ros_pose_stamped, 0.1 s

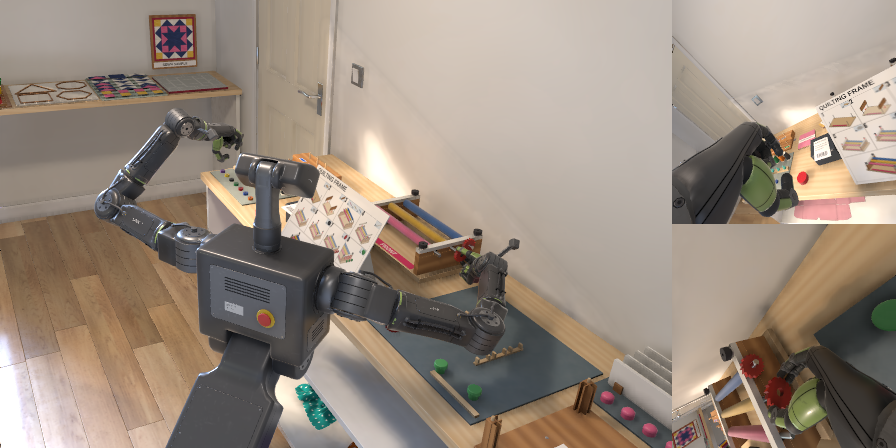R 637 -336 888, 59 81 -1, 42 -32 -85, 39, tips 15 18 124, 24 72 125, 6 72 125, -10 43 56, -22 42 51. L 440 358 1136, 40 -12 -91, -88 24 -42, 16, tips 17 -26 107, 17 -69 108, 6 -44 74, -10 -40 66, -22 -39 60. Base. Camera -1182 -676 1857, 83 35 -44, 41 -91 6
right_pose: {position: {x: 0.6370, y: -0.3360, z: 0.8883}, orientation: {x: -0.709, y: 0.027, z: -0.396, w: 0.583}}
right_gripper: {position: 0.0392}
right_thumb: {thumb_x: 0.0151, thumb_y: 0.0178, thumb_z: 0.1242}
right_index: {index_x: 0.0241, index_y: 0.0722, index_z: 0.1251}
right_middle: {middle_x: 0.0064, middle_y: 0.0718, middle_z: 0.1248}
right_ring: {ring_x: -0.0100, ring_y: 0.0431, ring_z: 0.0557}
right_little: {little_x: -0.0220, little_y: 0.0422, little_z: 0.0508}
left_pose: {position: {x: 0.4402, y: 0.3585, z: 1.1363}, orientation: {x: -0.592, y: 0.778, z: -0.171, w: 0.127}}
left_gripper: {position: 0.0156}
left_thumb: {thumb_x: 0.0168, thumb_y: -0.0258, thumb_z: 0.1066}
left_index: {index_x: 0.0169, index_y: -0.0689, index_z: 0.1081}
left_middle: {middle_x: 0.0064, middle_y: -0.0438, middle_z: 0.0738}
left_ring: {ring_x: -0.0099, ring_y: -0.0404, ring_z: 0.0660}
left_little: {little_x: -0.0216, little_y: -0.0391, little_z: 0.0599}
base: {forward: 0.0000, left: 0.0000, turn_left: 0.000}

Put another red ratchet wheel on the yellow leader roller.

right_pose: {position: {x: 0.6395, y: -0.3318, z: 0.8881}, orientation: {x: -0.709, y: 0.027, z: -0.396, w: 0.583}}
right_gripper: {position: 0.0245}
right_thumb: {thumb_x: 0.0169, thumb_y: 0.0375, thumb_z: 0.1203}
right_index: {index_x: 0.0228, index_y: 0.0617, index_z: 0.1230}
right_middle: {middle_x: 0.0062, middle_y: 0.0631, middle_z: 0.1220}
right_ring: {ring_x: -0.0101, ring_y: 0.0434, ring_z: 0.0556}
right_little: {little_x: -0.0216, little_y: 0.0422, little_z: 0.0508}
left_pose: {position: {x: 0.4403, y: 0.3585, z: 1.1363}, orientation: {x: -0.592, y: 0.778, z: -0.171, w: 0.127}}
left_thumb: {thumb_x: 0.0167, thumb_y: -0.0258, thumb_z: 0.1066}
left_index: {index_x: 0.0170, index_y: -0.0686, index_z: 0.1082}
left_middle: {middle_x: 0.0065, middle_y: -0.0439, middle_z: 0.0739}
left_ring: {ring_x: -0.0100, ring_y: -0.0397, ring_z: 0.0657}
left_little: {little_x: -0.0206, little_y: -0.0391, little_z: 0.0594}
base: {forward: 0.0000, left: 0.0001, turn_left: 0.000}
